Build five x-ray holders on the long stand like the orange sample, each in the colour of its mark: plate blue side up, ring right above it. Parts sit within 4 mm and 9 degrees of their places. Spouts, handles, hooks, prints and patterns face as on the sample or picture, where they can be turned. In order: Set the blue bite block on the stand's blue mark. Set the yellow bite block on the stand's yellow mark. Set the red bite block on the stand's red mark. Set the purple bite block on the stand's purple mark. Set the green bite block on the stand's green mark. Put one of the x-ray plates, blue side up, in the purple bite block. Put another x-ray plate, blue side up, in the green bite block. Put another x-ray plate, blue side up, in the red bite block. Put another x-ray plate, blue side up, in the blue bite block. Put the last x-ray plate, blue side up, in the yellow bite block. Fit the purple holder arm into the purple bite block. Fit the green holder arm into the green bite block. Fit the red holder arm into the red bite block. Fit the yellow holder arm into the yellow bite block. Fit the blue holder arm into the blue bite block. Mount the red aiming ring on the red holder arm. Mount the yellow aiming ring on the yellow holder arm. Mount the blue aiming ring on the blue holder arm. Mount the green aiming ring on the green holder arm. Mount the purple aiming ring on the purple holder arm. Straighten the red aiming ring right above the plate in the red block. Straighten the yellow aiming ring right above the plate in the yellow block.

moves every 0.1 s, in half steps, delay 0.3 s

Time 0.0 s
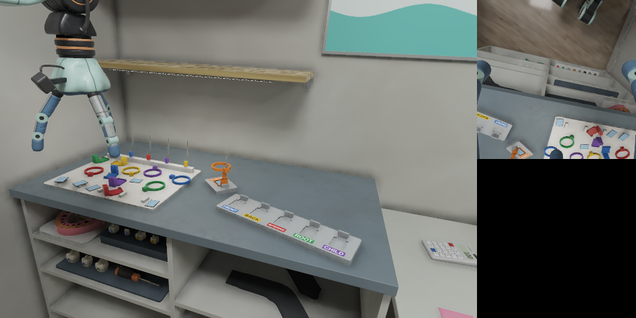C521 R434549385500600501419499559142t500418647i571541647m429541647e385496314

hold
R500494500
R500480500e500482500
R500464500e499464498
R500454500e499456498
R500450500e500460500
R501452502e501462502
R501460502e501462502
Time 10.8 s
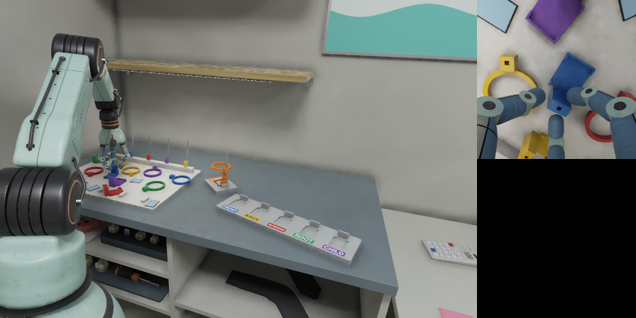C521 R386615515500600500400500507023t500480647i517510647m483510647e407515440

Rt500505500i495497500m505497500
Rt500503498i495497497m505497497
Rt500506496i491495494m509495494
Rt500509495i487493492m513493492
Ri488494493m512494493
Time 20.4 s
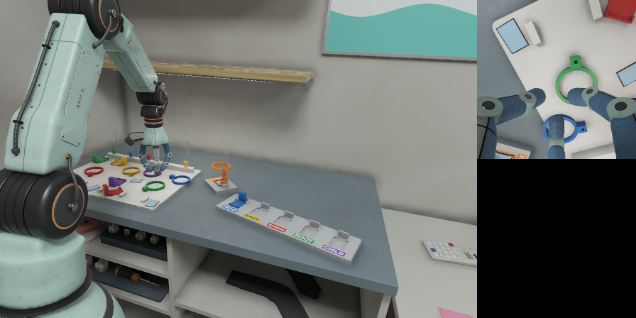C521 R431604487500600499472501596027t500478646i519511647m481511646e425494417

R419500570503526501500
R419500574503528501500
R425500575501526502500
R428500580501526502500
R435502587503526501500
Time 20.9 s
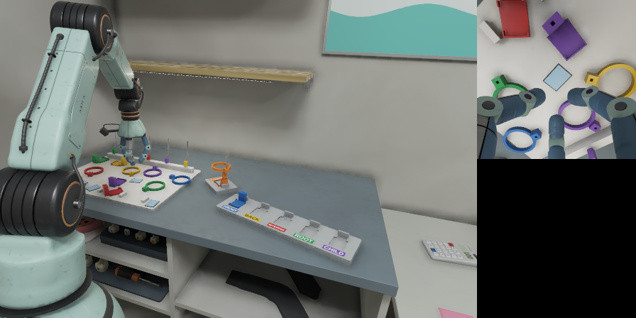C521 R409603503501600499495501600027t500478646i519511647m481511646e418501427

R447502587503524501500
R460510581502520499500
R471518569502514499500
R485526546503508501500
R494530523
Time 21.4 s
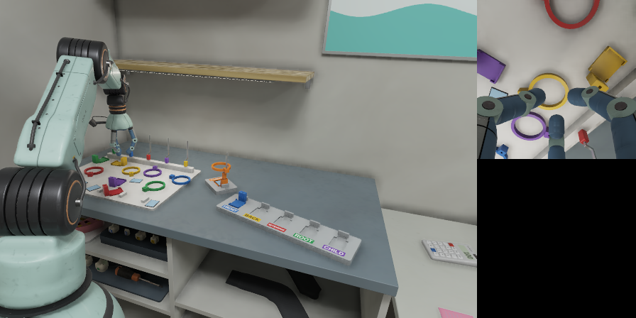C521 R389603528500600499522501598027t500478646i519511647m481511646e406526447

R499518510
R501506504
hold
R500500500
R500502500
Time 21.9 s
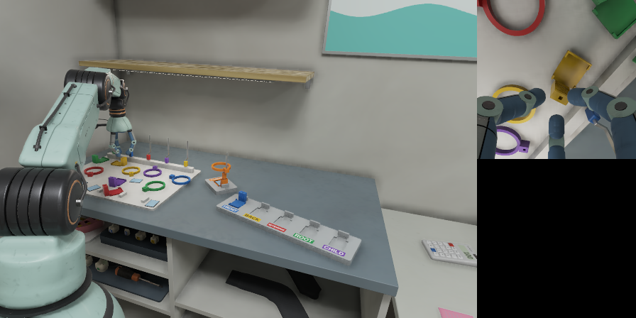C521 R386609536500600500527500596027t500478646i519511647m481511646e404537452

R500510500
R503520501
R503524501500502500500
R503520501
R500514500
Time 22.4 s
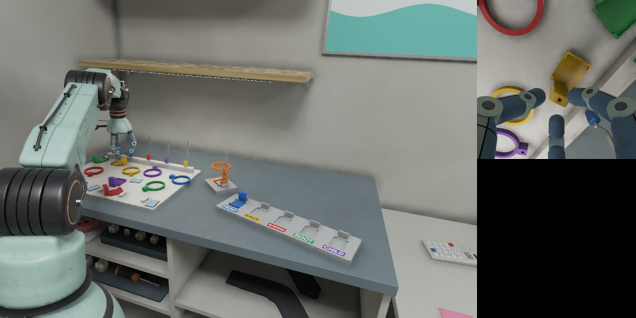C521 R386612536500600500527500596027t500478646i519511647m481511646e404537452

R500510500
R500506500
hold
hold
Rt500504500i496497500m504498500
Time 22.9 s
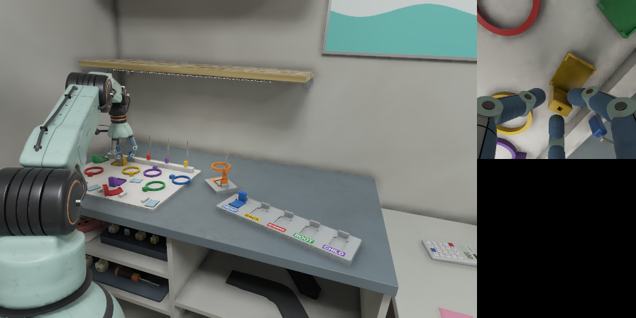C521 R386615536500600500528500596027t500478646i519511647m481511646e404538453

hold
Rt500504500i496497500m504498500
Rt500504500i495497500m504497500
Rt500504500m504497500
Rt500504500i495497500m504497500
Rt500500501i499499499m501500499
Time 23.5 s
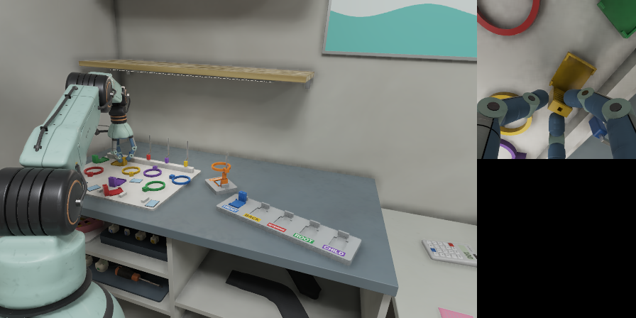C521 R386615536500600500528500596017t500483646i515508647m486509646e404538453

Rt500503498i494497497m505498497
Rt500506496i490495494m509495494
Rt500509495i487493493m512493493
hold
Rt500507497m511494495
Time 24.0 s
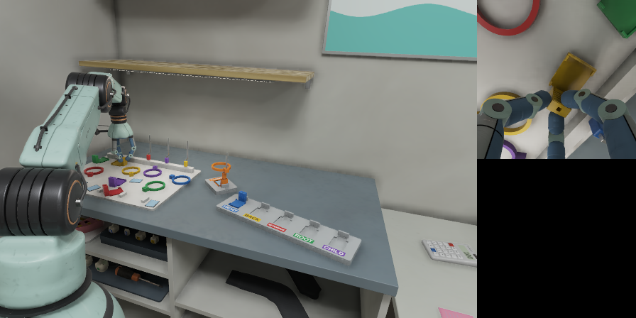C521 R386615536500600500528500596012t500485646i512507647m487507646e404538453

Ri489494494m511495495
hold
Ri489495494
R500496500
R502478496
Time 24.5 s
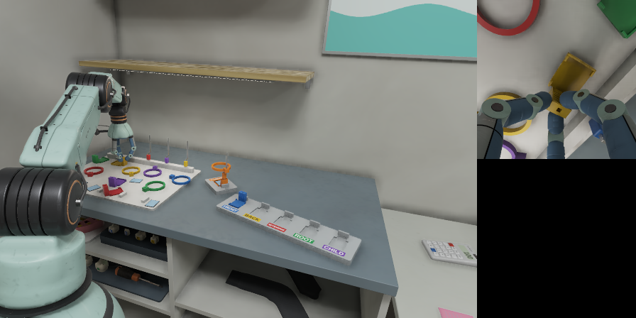C521 R386615536500600500528500596011t500486646i512506646m488506646e404538453

R508458490500498500500
R526452466500492500500
R546458439498486501500
R564474425499480503500
R575492425501476502500
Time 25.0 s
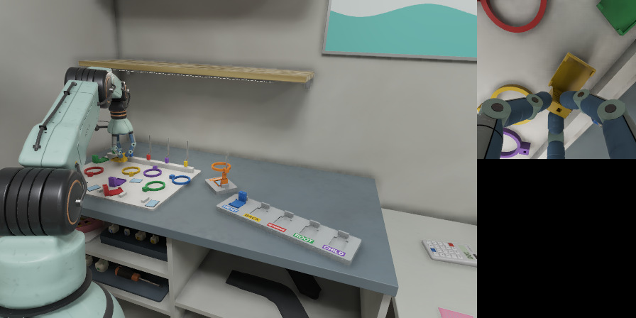C521 R389608533500600500525500597011t500486646i512506646m488506646e406530449

R583500427500476500500
R585500433498476501500
R588500433498476501500
R589500435498476501500
R589498435500474500500
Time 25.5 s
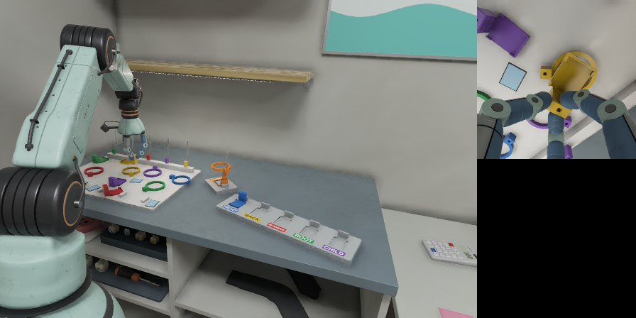C521 R410605513499600501504499600011t500486646i512506646m488506646e418507434

R587498439500474500500
R591500438498476501500
R593500442500476500500
R594500443500474500500
R592500443500476500500
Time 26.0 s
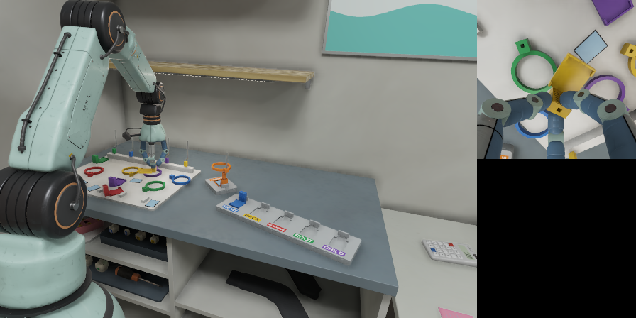C521 R432605498497600502482498598011t500486646i512506646m488506646e426499424

R593500444500476500500
R592500447500474500500
R598500448500474500500
R596500449500476500500
R597500451500476500500
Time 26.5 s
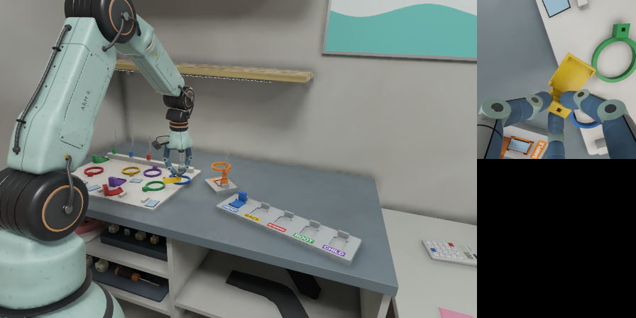C521 R461605481496600502457496590011t500486646i512506646m488506646e436493413

R598500453501474502500
R599500455503474501500
R599500455502476499500
R599500457502476499500
R600500459502474499500
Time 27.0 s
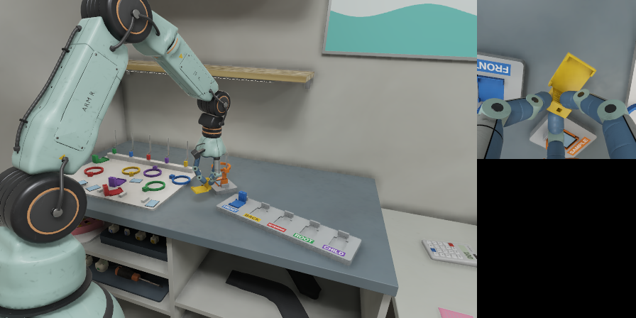C521 R488605467494600503437494578011t500486646i512506646m488506646e446494410

R602500462500474500500
R600502471500476500500
R587510484502482499500
R573518491502488499500
R548526497
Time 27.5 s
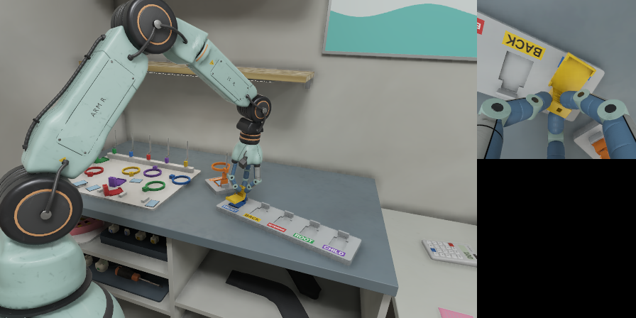C521 R513605458493600503422493562011t500486646i512506646m488506646e457498409

R523530502501498497500i488495494m512496494
R509520503
R501508502
R500500500500500500500
hold
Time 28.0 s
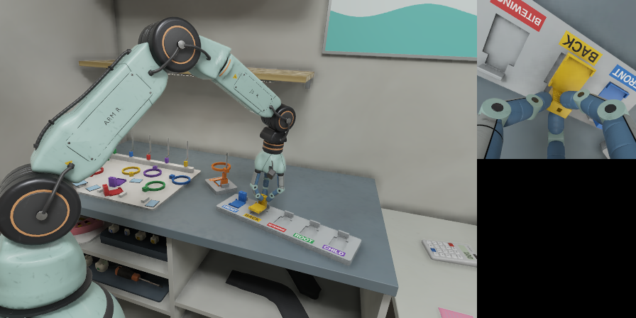C521 R527611456493600503417493556011t500486645i512506646m488507646e469507412

hold
R503508505501502502500
R505514508501502504500
R506514506
R504510502
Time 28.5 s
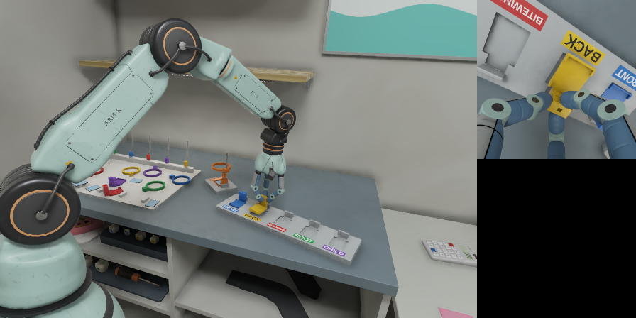C521 R528612456493600503417492556011t500486645i512506646m488507646e469507412

R503504498
R505502497
hold
R500504500499500498500
R496506501497500492500
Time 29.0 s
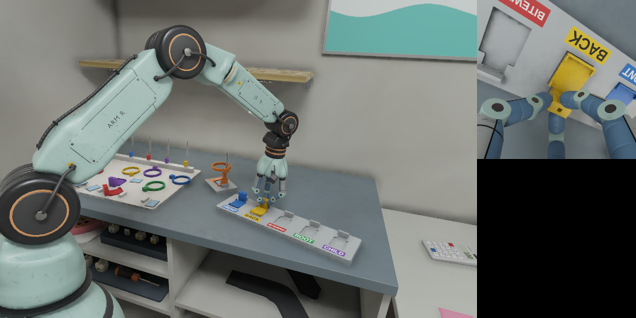C521 R529614457491600504418491556011t500486645i512506646m488507646e471510413

R492504503494500487500
hold
R498502501
hold
hold
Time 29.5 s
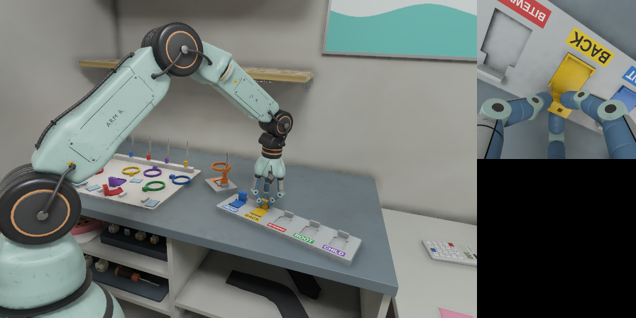C521 R528615457497600501418497557011t500486645i512507646m488507646e469509413

R500500500t500503499i494498497m506497498
R500498500t500501500i499500500m501500500
Rt500498500i502501500m498501500
R500498500t500496500i503502500m497502500
Rt500493500i506504500m495503500
Ri506504500m495503500
Ri504502500
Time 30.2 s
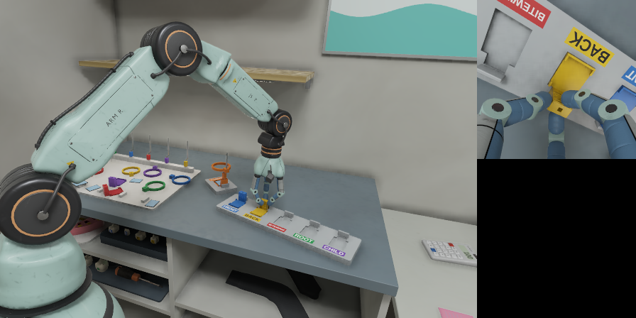C521 R528615457497600501418497557015t500485646i514507647m486508646e469509413

hold
R500496500
R496478501t500500501
R489460502
R461454506500496500500
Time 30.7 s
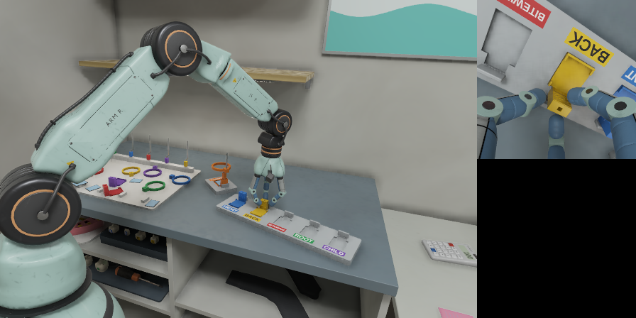C521 R528615457497600501418497557027t500478646i519511647m481511646e469509413

R432460509500492500500
R411476510499488498500
R399490513500484500500
R394498514500484500500
R394500514500484500500
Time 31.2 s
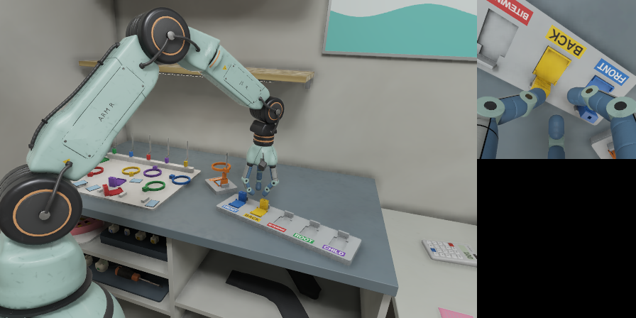C521 R520605458498600501416498554027t500478647i519511647m481511646e461502411

R398498512500484500500
R396498513501482502500
R399498513499482503500
R396500513498484501500
R394500514500484500500
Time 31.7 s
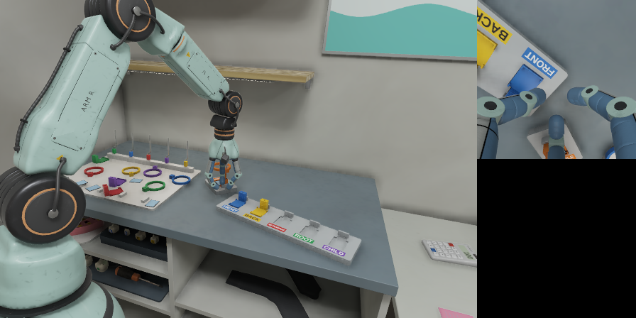C521 R488604462499600501408499539027t500478647i519511647m481511646e442491406

R397498514501484502500
R396498513501484502500
R397498514500484500500
R397498514500484500500
R397500514499484503500
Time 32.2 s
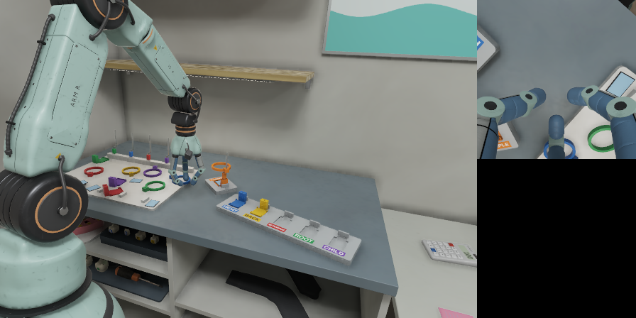C521 R462604465499600500403499526027t500478647i519511647m481511646e434488403

R399500513499482503500
R396500513500482500500
R394498514500484500500
R397498514501484502500
R400500515501484502500
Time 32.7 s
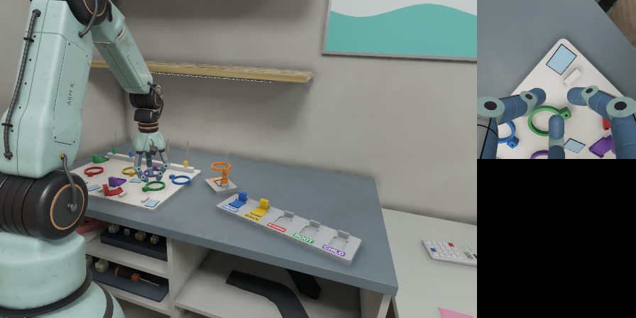C521 R431604469500600500400500508027t500478647i519511647m481511646e425486402

R404502514499486503500
R417508511499488503500
R434518509501492502500
R457526507500496500500
R478530503
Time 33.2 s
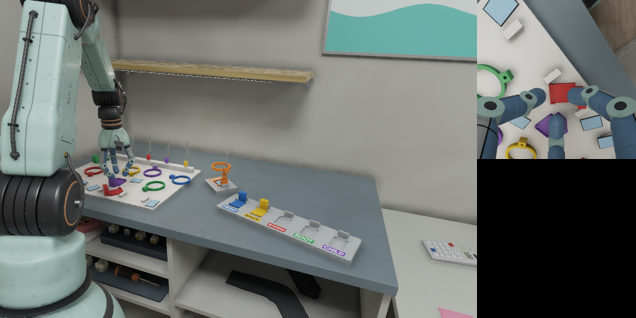C521 R405603472500600500400500495027t500478647i519511647m481511646e419487406

R493520500
R500508500501500502500
hold
hold
R502510499
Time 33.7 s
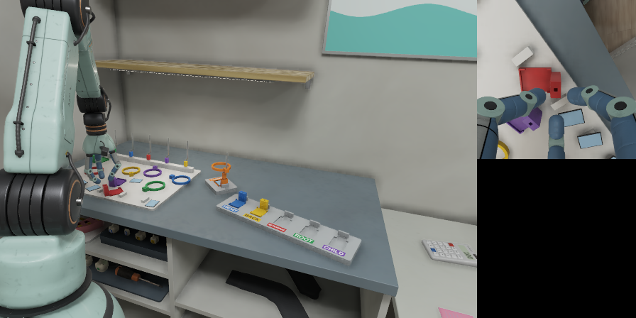C521 R394609474501600500400501491027t500478647i519511647m481511646e415490411

R502520496500498500500
R501524497
R500520500
R500516500
R501510502
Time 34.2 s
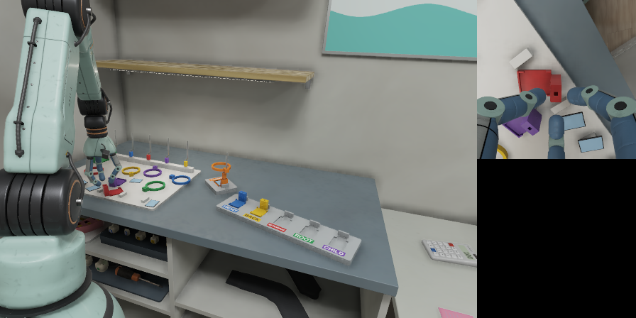C521 R395612473500600500401500490027t500478647i519511647m481511646e415491413

hold
R500502500
hold
hold
Rt500506500i495498500m504498500
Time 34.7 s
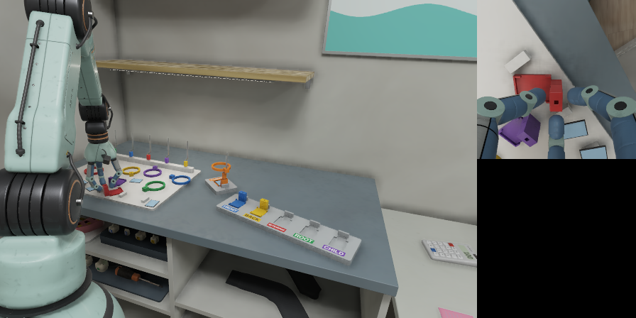C521 R395616473500600500401500490027t500478647i519511647m481511646e414492414

hold
Rt500506500i495498500m504498500
Rt500506500i495497500m504498500
Rt500506500i495497500m504498500
Rt500501499i499499499m504498500
Rt500500499i500499499m504497500
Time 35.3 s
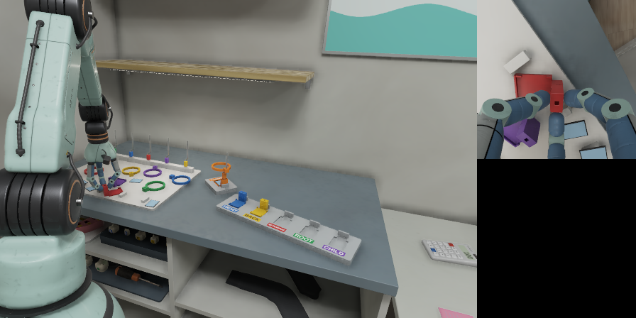C521 R395616473500600500401500490016t500485647i514509647m485509647e414492415

Rt500502499i498498499m500499500
Rt500507498i493495497m504498498
Rt500510496i488493495m507496496
Rm508496496
Ri490493495m507496496
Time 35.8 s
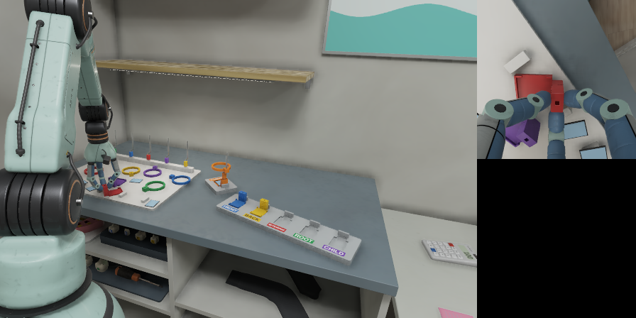C521 R395616473500600500401500490013t500486647i514508647m488507647e414492414

hold
hold
R502478499
R509454499500502500500
R527444494500512500500
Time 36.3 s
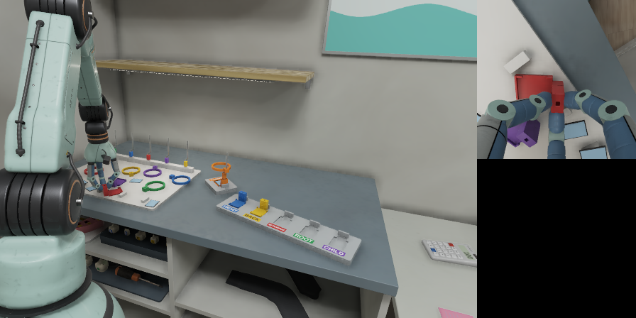C521 R395616473500600500401500490011t500488647i512509647m489507646e414492415

R547448491500524500500
R559468488501532502500
R565488486501536502500
R567498485498536501500
R568500487498536501500i491492495
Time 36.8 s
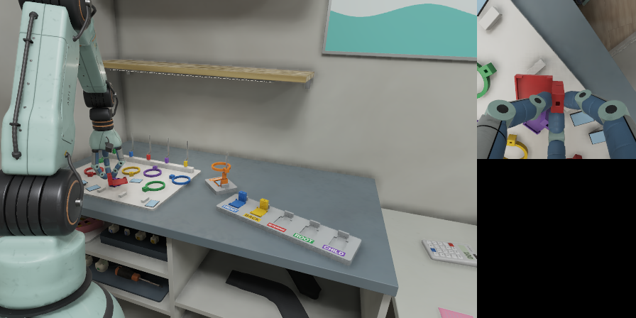C521 R402604472500600501400500502011t500488647i512509647m489507646e418488406

R567502485500536500500
R567502485500538500500
R568502487500538500500
R566502488500536500500
R567500485500536500500
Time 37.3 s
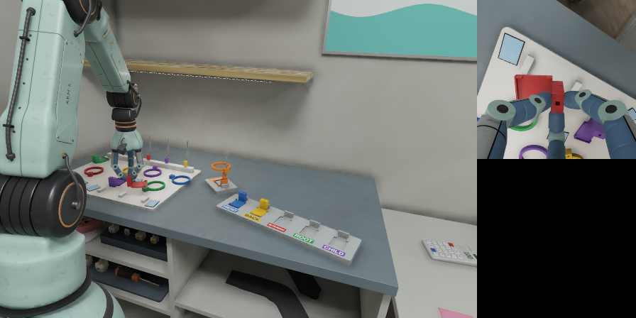C521 R421603468498600501407498537011t500488647i513508647m489507646e423485401

R567500485500536500500
R567500485498538501500
R566500488498536501500
R566502488500536500500
R567502485500536500500
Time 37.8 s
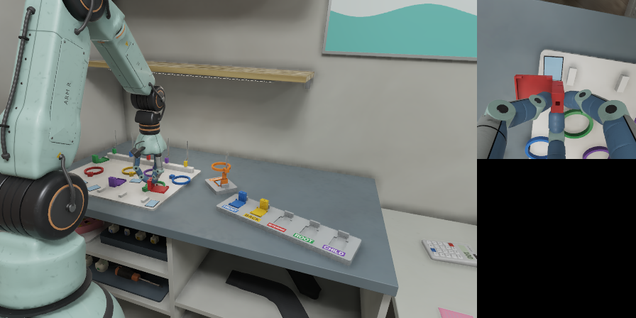C521 R441604464497600502428496569011t500488647i513508647m489507646e428485399

R567500485498536501500
R567502485498538501500
R568502487498538501500
R566500488498536501500
R565502486498536501500
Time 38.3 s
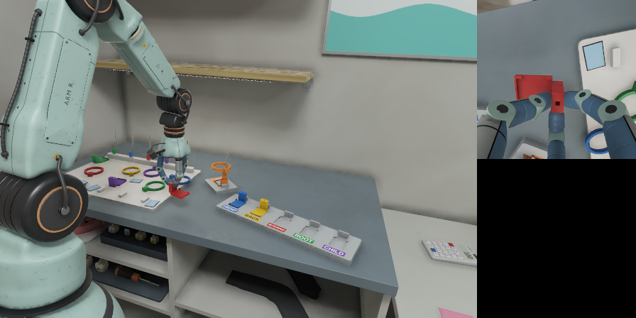C521 R460604460495600502457496590011t500488647i513508647m489507646e432486400

R565502486500536500500
R567500485498536501500i491491494
R568500487498536501500
R568502487498536501500
R567502485498536501500
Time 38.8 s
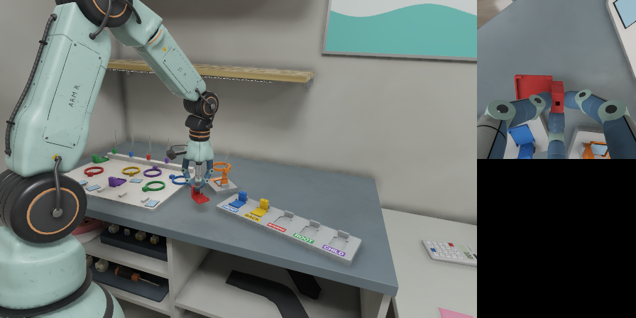C521 R479604457494600503490497599010t500488647i513508647m489507646e439488402

R565500486498536501500
R565502486498538501500
R568502487498538501500
R568502487498536501500
R568502487498536501500
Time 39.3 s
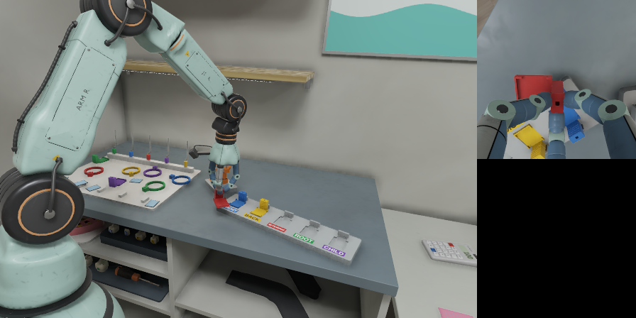C521 R497605453493600504526498597010t500488647i513508647m489507646e448492404

R567500485497536502500
R565500486497536502500
R568502487498536501500
R568502487498536501500
R567502485497538502500
